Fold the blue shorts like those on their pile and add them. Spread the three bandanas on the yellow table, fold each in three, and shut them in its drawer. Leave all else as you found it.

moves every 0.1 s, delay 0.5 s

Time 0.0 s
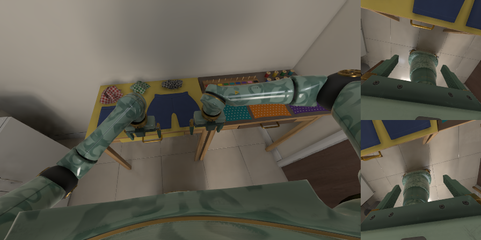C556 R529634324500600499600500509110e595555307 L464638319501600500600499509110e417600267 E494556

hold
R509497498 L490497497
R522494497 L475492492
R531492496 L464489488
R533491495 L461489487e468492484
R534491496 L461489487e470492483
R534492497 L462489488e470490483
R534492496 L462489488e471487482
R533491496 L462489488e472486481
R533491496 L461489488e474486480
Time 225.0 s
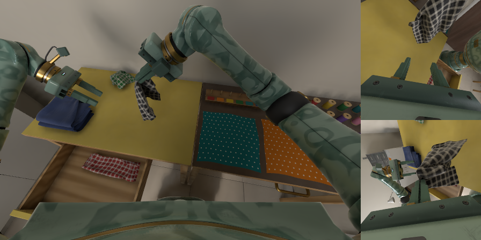C558 R469571331423564503564577497002e569569301 L427596333568573491517473405052e383575268 E500558

R517517498 L501505503498490511500
R519518498 L502507503498490511500
R521518498 L504507503499490510500
R521518498 L505507502499491510496
R521517498 L505508501498491510500
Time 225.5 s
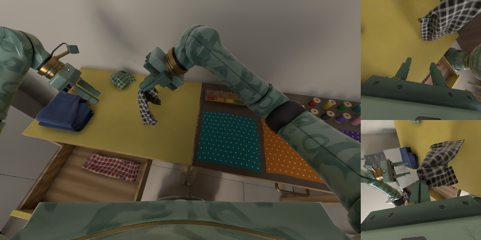C558 R471580331423564503564577497002e571575298 L425597335550586492537470412048e383571271 E500558

R521518498 L506509501498491509500
R521518498 L507508501499492508500
R521518498 L507508501499493508497
R521518498 L507507501499494507500
R521518499 L507506500499494507500
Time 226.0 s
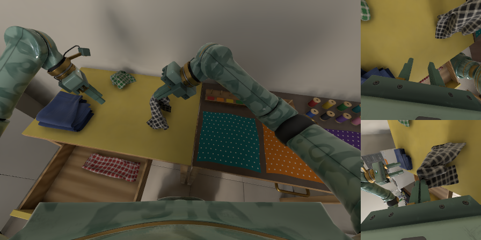C558 R481589330423564503564577497002e580581291 L427601336533594498558478422039e383570273 E500558

R521517499 L507506500499494506500
R521517498 L507506500499495505500
R521518498e512508484 L506505500499496504500
R520517498 L504504500499497504497
R512511498 L503502499500498502500
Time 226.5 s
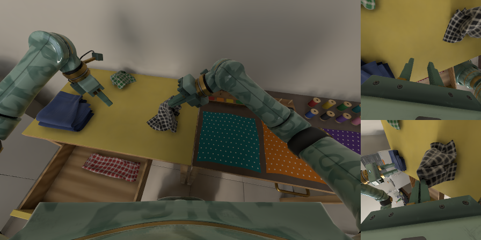C558 R493599329423564503564577497002e589586284 L430605337518598499572486432036e386570276 E500558

hold
hold
hold
hold
hold
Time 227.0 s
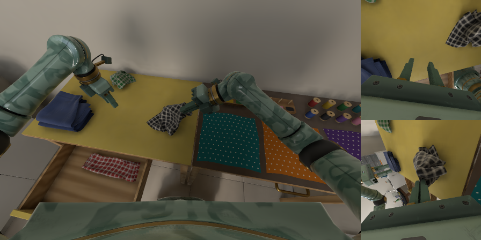C558 R504609328423564503564577497002e596589276 L433608337509600498579492439033e389570280 E500558

L508500499500498501500
L516500498500495501500e508503506
L523500497500492501500e510504508
L527502496499490501500e511503509
L530504495499489501500
L532506495500488501500
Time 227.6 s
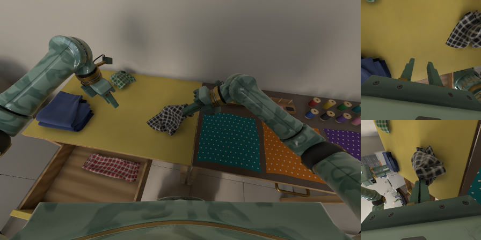C558 R505610328423564503564577497002e596589275 L434609337509600499579492439033e389570279 E500558

L532509495500487501500
L531511496500486501500
L528513496500485501500
L525516496500485502500e518510506
L519518497499485502500e517512503
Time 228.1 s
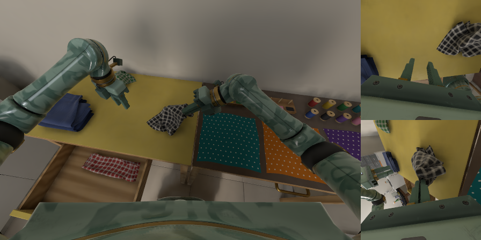C558 R505610328423564503564577497002e596589275 L446610335507600499587494452033e394571284 E500558

L515518498499485501500
L509518498500486501500
L506519498500488501500
L502519499500492501500
L501520499500496500500
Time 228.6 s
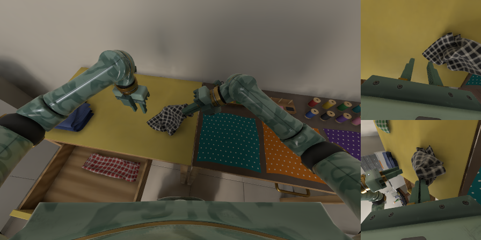C558 R505610328423564503564577497002e596589275 L462616333504600500597496476033e404574289 E500558

L500519500
L500517500
L500512500
L500509499
L500507499
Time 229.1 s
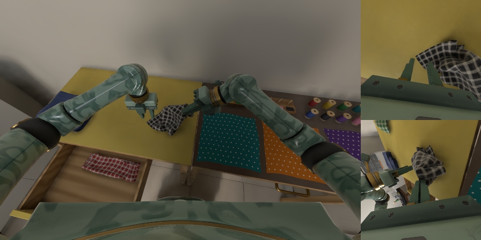C558 R505610328423564503564577497002e596589275 L467627332501600500600499500033e409579288 E500558

L500507500
L500504500
L500503499500499501497
hold
L500503499500500500500
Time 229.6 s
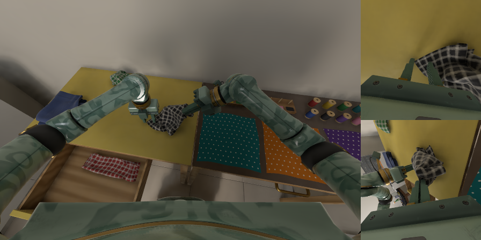C558 R505610328423564503564577497002e596589275 L467635332501600500600499501033e410583286 E500558

hold
hold
hold
hold
L500503499500500500496
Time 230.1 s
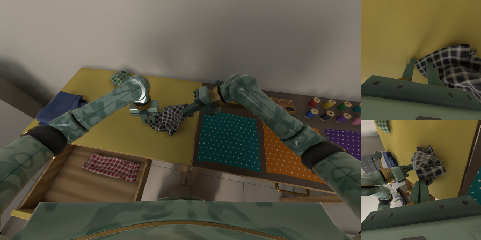C558 R505610328423564503564577497002e596589276 L467636333501600500600499501030e411584286 E500558

L501503499500500500492
L502503499
L502503499500500500497
L502503500
L502503499499500500497
L502503499
L502503499500500500497
L502503499
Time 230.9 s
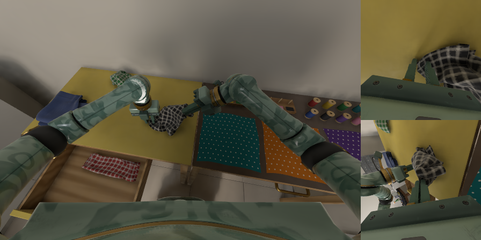C558 R505610328423564503564577497002e596589276 L467636333501600500600499501019e411584286 E500558

L502503499500500500497
L502503499
L502503499500500500497
L502503499
L502503499
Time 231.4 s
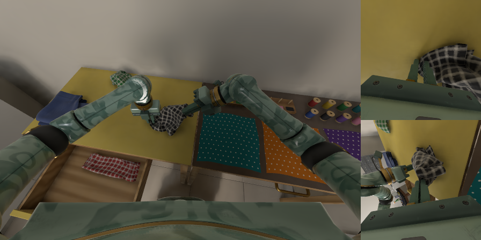C558 R505610328423564503564577497002e596589276 L468636333501600500600499501013e412584286 E500558

L502503499
L502503499499500500495
L502503499
hold
hold
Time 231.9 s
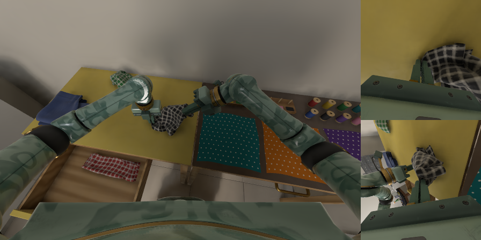C558 R505610328423564503564577497002e596589276 L469636333501600501600499501005e412584286 E500558

hold
hold
R500500500500500500518
hold
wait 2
R500499500500500500520
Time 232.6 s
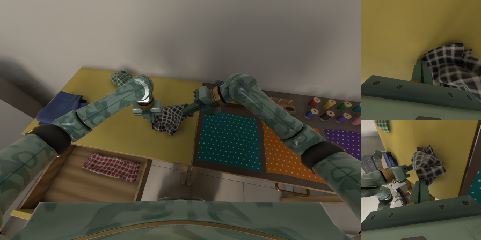C558 R505610328423564503564577497002e596589276 L470636333501600500600499501002e413584287 E500558

hold
hold
hold
R505498500
R512494500
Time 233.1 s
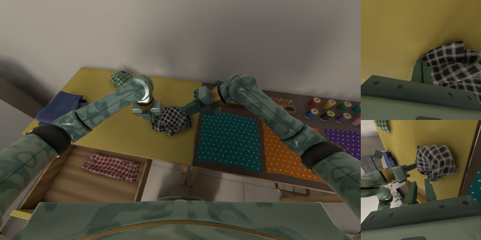C558 R505610328423564503564577497035e596589276 L470636333501600500600499501002e413584287 E500558

R518491499
R520490499
R520490499
R519490499
R515493499
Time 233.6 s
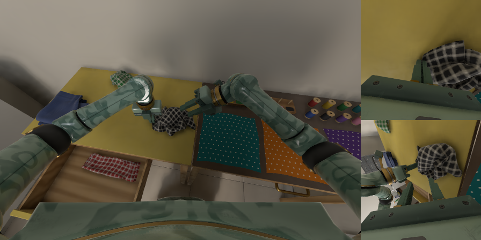C558 R506609328423564503564577497040e597589275 L470636333501600500600499501002e413584287 E500558

hold
R501499500
hold
hold
hold
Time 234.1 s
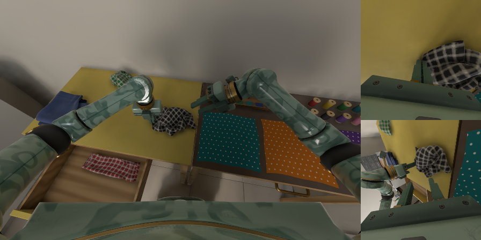C558 R516604327423564504564577497040e605585273 L470636333501600500600499501002e413584287 E500558

hold
R501500501
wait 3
R500499500502499500500 L501498499500501499500
R501499499504498500500 L501492499
R501498498506497501500 L501486500500500499500
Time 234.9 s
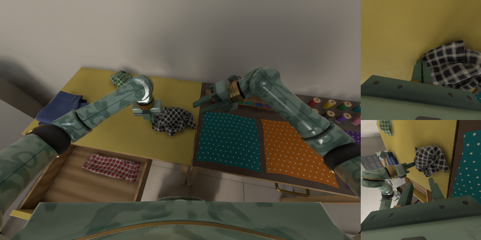C558 R518603327423564503564577497040e606584273 L470636333501600500600499501002e413584287 E500558

R501498497508497501500 L501482499500500499500
R501498497509496501500 L502479499500500498500
R501497497509495501500 L501477500500501498500e497492504
R502498497510495501500 L502475500500501498500
R502498497512495501503 L502472500500501498500
R502497497513495501500 L502470500499500498500
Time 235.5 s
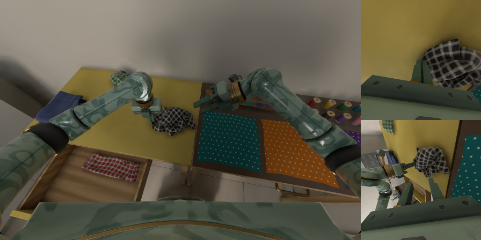C558 R518603327423563505563577505040e607584272 L470632332502600500600498501002e412583287 E500558

R502496497513494501500e501507490 L501469500499500497500
R502496496513493502500 L501467500500501494500
R502496496514493502500 L502465500500502492500
R503496496515493502500 L502464500499502491500e492487503
R503496495515493501503 L502462501499502490500e493489502
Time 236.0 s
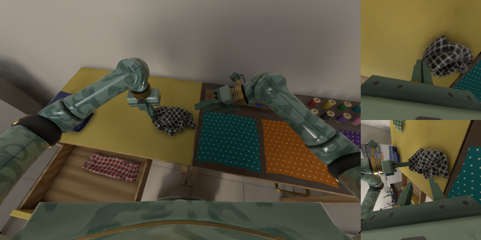C558 R519602326421560510561575525043e608586268 L471619333506600500600494499002e410577290 E500558

R502496495515493501500 L502462501500502489500
R502496495516493502500 L502461501500503488500
R502496495516493502500 L502461501500503488500
R503496495516493502500 L501461500499502489500
R502496495516493502500 L501461500499502489500e495489501
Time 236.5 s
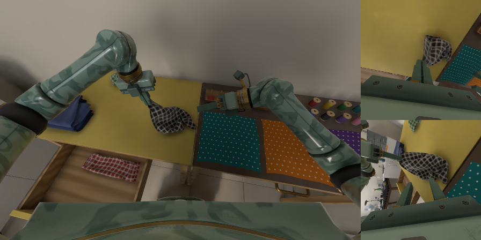C558 R520600324418555515554567551043e609589262 L472601333519598499598481498002e405569293 E500558

R502496495515493501500 L501462500499502488500
R502496495515493501500 L502463499499502488500
R502496496514493502503e497507490 L502464499499501488500
R502496495514493502500e496507491 L502465499499501488500
R502496496513494501500e497505492 L501466499499502488500
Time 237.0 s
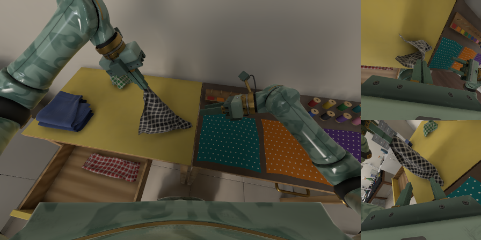C558 R522598321414547519544549575046e610591255 L473580333538592497592462494002e401561294 E500558

R502496496513494501500 L501467499499502489500
R502496496512494501500 L501470499499501490500
R502497496511495501500 L501473499499501491500
R501497496510496501500 L501475500499501491500e502497502
R501498496508496501500 L501477500499501492500e503499502
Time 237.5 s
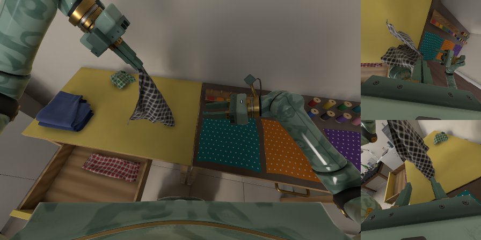C558 R523596319410539520532528591049e609594250 L473560333557582494581442492002e399556295 E500558

R501498497507496501500 L501480499500501493500
R501498498507497501500 L501483499500501494500
R501498498506498501500 L500486499500500495500
L500491499
L500497499500500499500
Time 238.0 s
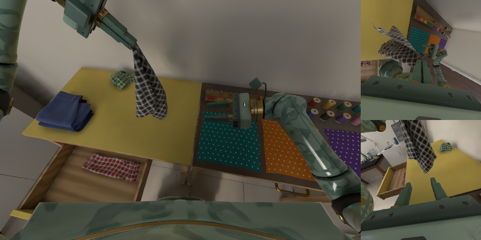C558 R524594317408534519523509597049e608596247 L474545334571570491570429492002e398552295 E500558

L500500500
hold
hold
hold
hold
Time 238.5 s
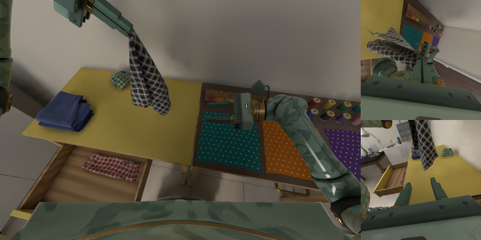C558 R524594316407531518519500598049e607597245 L474538333576564491564423492002e398551296 E500558

hold
hold
hold
hold
hold
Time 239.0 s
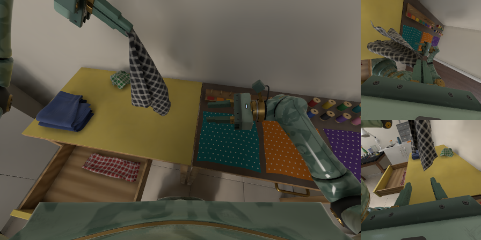C558 R524594316407531518519500598049e607597245 L474539334576564490564423492002e399551296 E500558

hold
hold
hold
hold
hold
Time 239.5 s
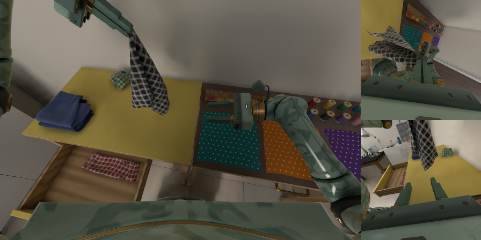C558 R524594316407531518519500598049e607597245 L474539334576564490564423492002e399551296 E500558

hold
hold
hold
hold
hold
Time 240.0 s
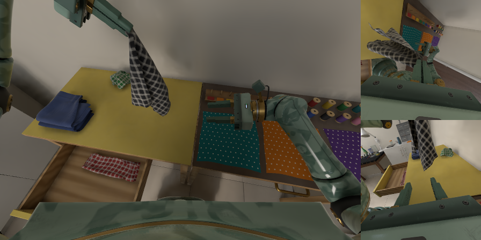C558 R524594316407531518519500598049e607597245 L474539334576564490564423492002e399551296 E500558

hold
hold
hold
hold
hold
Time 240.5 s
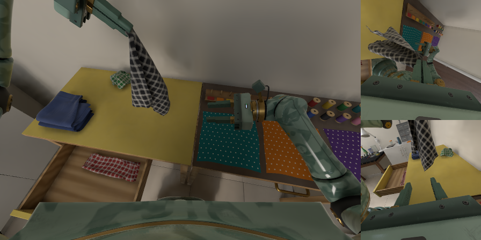C558 R524594316407531518519500598049e607597245 L474539334576564490564423492002e399551296 E500558

hold
hold
hold
hold
hold
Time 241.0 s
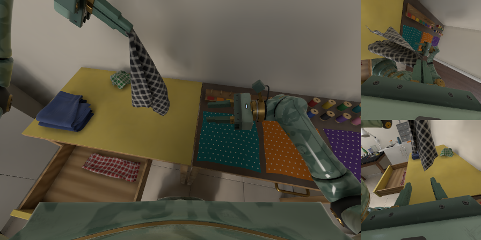C558 R524594316407531518519500598049e607597245 L474539334576564490564423492002e399551296 E500558

hold
R496499497500500501500
R491498495501501502500
R487497495501502503500
R484497495501503504497
R482497494501504504500
R480496494502504505500
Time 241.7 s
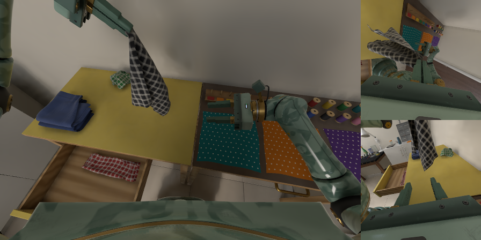C558 R524594316407531518519500598049e607597245 L474539334576564490564423492002e399551296 E500558

R477496494502504506500e477515489
R476497495502504506497e473516488
R475496497502505506500
R474495499502506507500
R474496500502505507500
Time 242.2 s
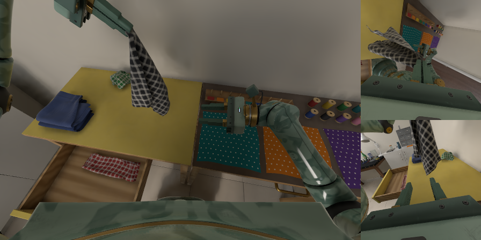C558 R517593314406525522523500597046e602601242 L474539334576564490564423492002e399551296 E500558

R474497501502505506497
R474498503501505506500
R475498504501504505500e467507494
R476499505
R477500506
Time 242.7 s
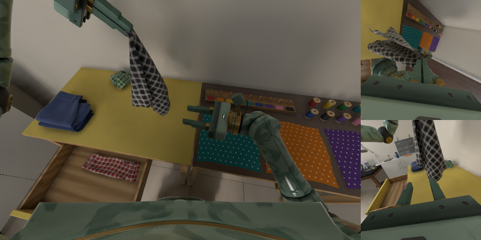C558 R504590312406513531531499595043e588609236 L474539333576564490564423492002e399551296 E500558

R479500508
R481499508
R483499507
R486500507
R488500506e486500504
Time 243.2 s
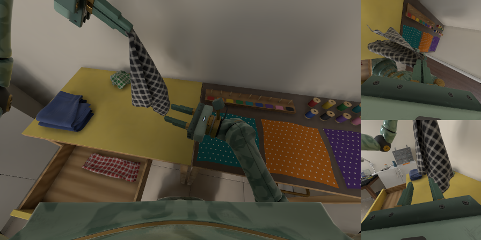C558 R490590314408504538538500593040e572613234 L474539334576564490564423492002e399551296 E500558

R491499505e488500503
R495499502e494500502
hold
hold
hold
